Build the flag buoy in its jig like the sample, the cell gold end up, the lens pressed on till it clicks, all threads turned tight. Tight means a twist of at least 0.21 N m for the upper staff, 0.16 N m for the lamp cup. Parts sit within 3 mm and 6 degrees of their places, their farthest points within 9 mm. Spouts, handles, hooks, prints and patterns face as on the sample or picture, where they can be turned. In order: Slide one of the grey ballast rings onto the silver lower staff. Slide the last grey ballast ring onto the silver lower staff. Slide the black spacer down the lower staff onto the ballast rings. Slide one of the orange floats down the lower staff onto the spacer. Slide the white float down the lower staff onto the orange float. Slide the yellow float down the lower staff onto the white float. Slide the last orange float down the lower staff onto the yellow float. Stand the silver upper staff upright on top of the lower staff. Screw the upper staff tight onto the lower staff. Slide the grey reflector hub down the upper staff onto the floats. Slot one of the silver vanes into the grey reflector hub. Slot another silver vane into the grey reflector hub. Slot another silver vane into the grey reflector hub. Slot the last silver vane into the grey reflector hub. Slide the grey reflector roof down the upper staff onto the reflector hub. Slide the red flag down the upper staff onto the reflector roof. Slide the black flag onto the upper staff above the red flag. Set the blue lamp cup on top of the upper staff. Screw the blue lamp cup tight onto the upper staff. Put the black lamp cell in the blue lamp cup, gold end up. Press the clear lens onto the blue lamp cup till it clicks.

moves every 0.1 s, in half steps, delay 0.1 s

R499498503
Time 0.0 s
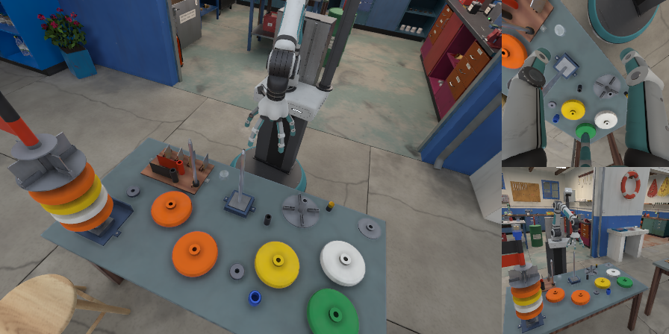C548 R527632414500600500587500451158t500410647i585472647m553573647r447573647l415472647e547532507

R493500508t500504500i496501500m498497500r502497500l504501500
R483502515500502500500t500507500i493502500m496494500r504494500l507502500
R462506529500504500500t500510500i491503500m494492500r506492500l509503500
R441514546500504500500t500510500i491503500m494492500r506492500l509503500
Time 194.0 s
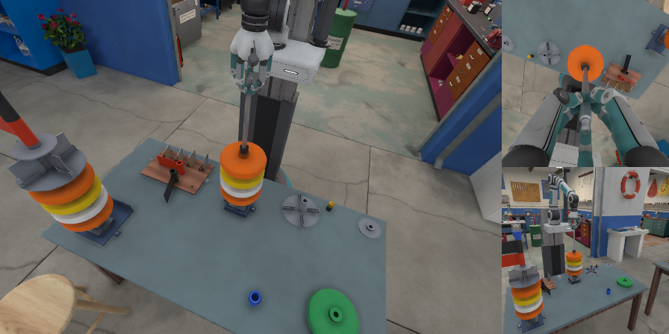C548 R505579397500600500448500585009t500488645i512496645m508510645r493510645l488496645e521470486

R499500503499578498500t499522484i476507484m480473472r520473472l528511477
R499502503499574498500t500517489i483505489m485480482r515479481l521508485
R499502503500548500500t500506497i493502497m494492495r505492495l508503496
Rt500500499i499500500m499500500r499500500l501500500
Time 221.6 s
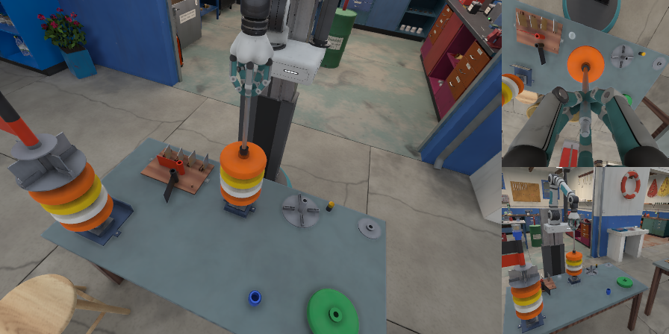C548 R505581397500600501544501410010t500487646i512496645m508510645r493511645l487496646e521470485

R497496503500608500500
R497496503500608500500
R497496503500608500500
R499496503500608500500
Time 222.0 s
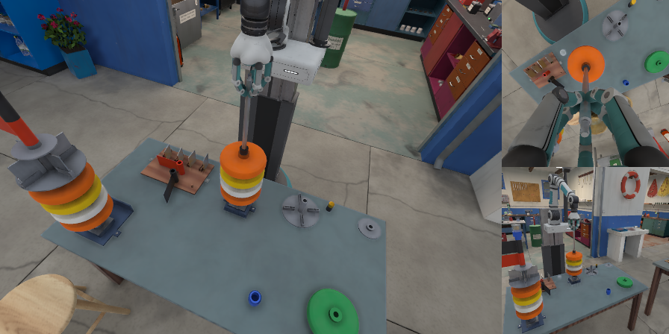C548 R505581397500600501458501409010t500487646i512496645m508510645r493511645l487496646e521470485

R499496503500608500500
R499496503500608500500
R497496503501608502500
R497496503501608502500
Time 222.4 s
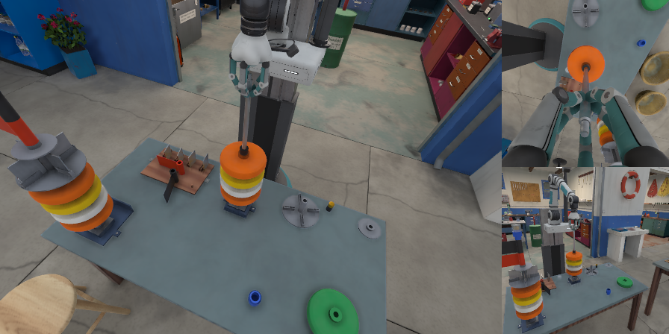C548 R505581397501600501410501457010t500487646i512496645m508510645r493511645l487496646e521470484

R499496503500608500500t500514491i482507488m486486488r509482487l521505486
R500496504498608501500
R498496505498608501500
R497496503500608500500
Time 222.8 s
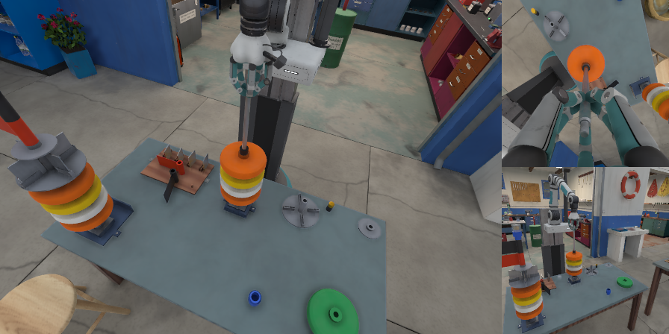C548 R505581397501600501406500534010t500487646i512496645m508510645r492511645l487496646e521470484

R499496503500608500500
R499496503501608502500
R500496504500608500500
R499496503500584500500t500507496i491504495m493492495r505490494l511503494
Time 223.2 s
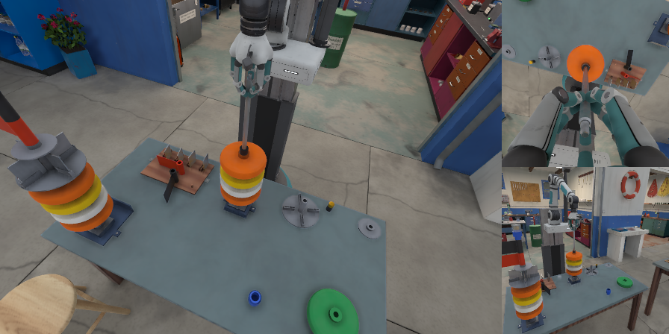C548 R505581397500600501458500591010t500487645i512496645m508510645r492511645l487496646e521470485

R497496503500544500500t500499500i499500500m500499500r500499500l501500500
Ri501500500m500501500r500501500l499500500
Rm500501499r500500499
Rt500500499m500501499r500500499l500500499
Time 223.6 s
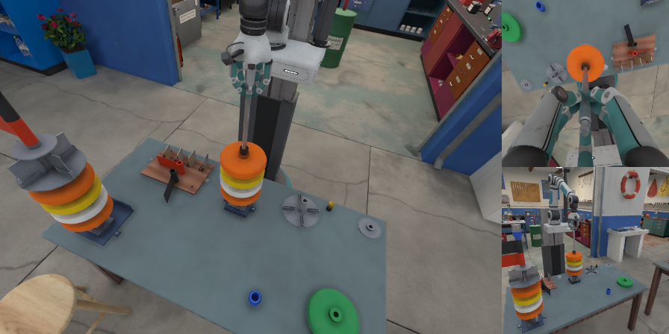C548 R505581397501600500496500600014t500485646i514495646m509511646r491512646l486495647e521470485

Rt500499499i501500499r499500499l500500499
Rt500496499i504499499m502503499r497503499l497499499
Rt500496500m502503500r497503500l496498499
R499498503500486500500t500498500r498502500l497499500
R499498503500448500500t500499501i502499501m501502501r499502501l497499501
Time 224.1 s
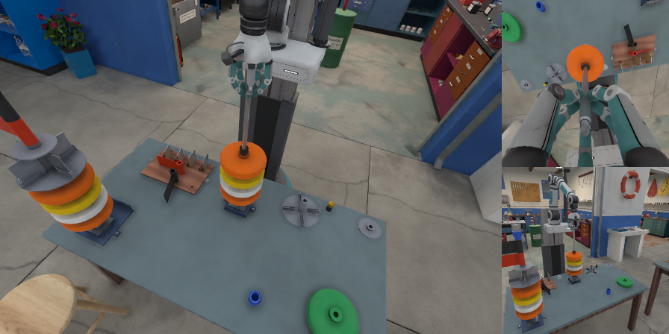C548 R505581397501600501496500600020t500482645i517495645m510514645r489515645l483495645e521470485

R499498503500412500500t500499501i502499501m501502501
R499498503499396498500t500498501i502499501
R499498503499394498500m501501501
R497500503497394499500i501500501r499501501
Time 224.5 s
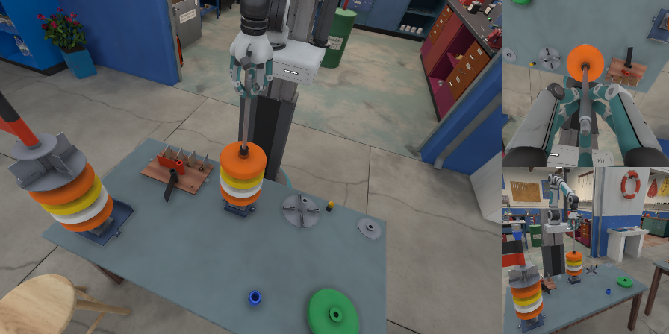C548 R505581397501600501445500584024t500480646i519494646m511516646r488516646l481494646e521470485

R497500503497392499500
R497498503500392500500
R499498503500394500500
R499498503500394500500
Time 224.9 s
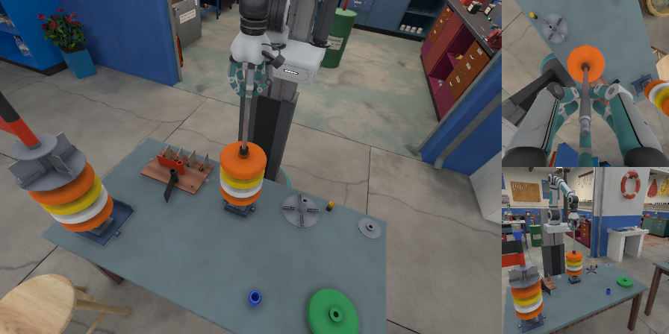C548 R505581397501600501402500520026t500479646i520494647m512517647r488517647l480494646e521470485

R499498503499392498500
R499498503499392498500
R499498503500394500500
R497498503500394500500
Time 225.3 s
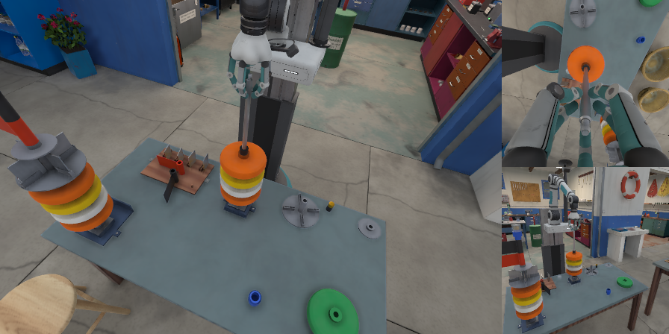C548 R505581397501600501422501437026t500479646i520494647m512517647r488517647l480494646e521470485

R499498503499392498500
R499500503499392498500
R499500503500394500500
R497498503500394500500
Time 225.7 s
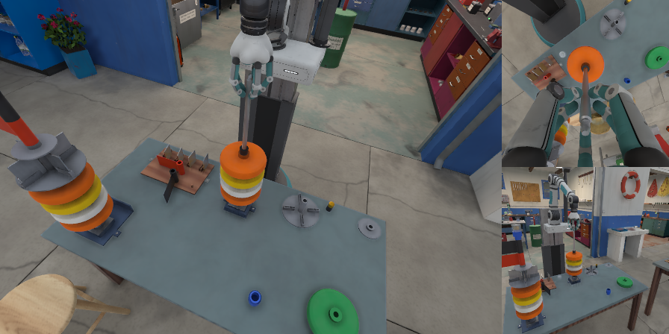C548 R505581397500600501490501401026t500479646i520494647m512517647r488517647l480494646e521470485

R497498503499394498500
R499498503499394498500
R499498503498392501500
R498498501498392501500
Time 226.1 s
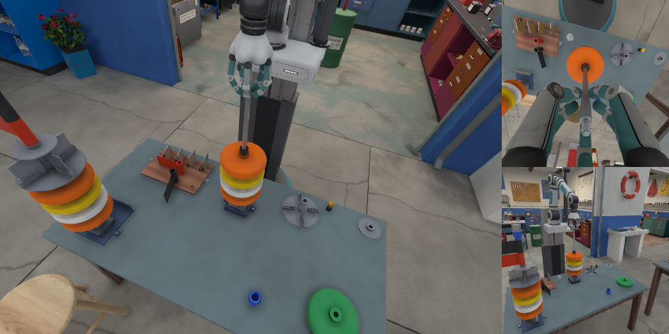C548 R505581397500600501563500422026t500479646i520494647m512517647r488517647l480494646e521470485

R499498503499394498500
R499498503499394498500
R497500503500392500500t500502500i498501500m498498500r502498500l502501500
R497500503500392500500t500506500i495501500m497496500r503496500l505502500
